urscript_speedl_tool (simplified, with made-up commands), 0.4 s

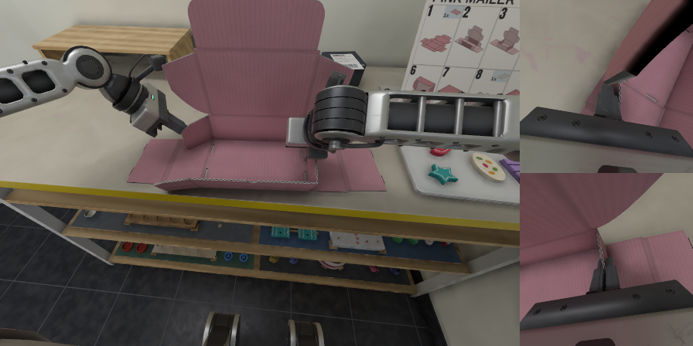R 107 323 361, 3 78 62, 100 0 -5, 2. L -171 325 402, 56 80 20, 33 0 -94, 0. Base. Head 5 50. Camera 369, 0 77 64, 100 0 0

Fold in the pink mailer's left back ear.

right: speedl(in_tool([0.000, 0.000, 0.000, 0.00, 0.00, 0.00]), a=5)
right: rq_move(255)
left: speedl(in_tool([0.023, 0.064, 0.014, 0.34, -0.18, -0.50]), a=5)
left: rq_move(255)
set_base([0.000, 0.000, 0.000])
set_head([0.00, 0.00])
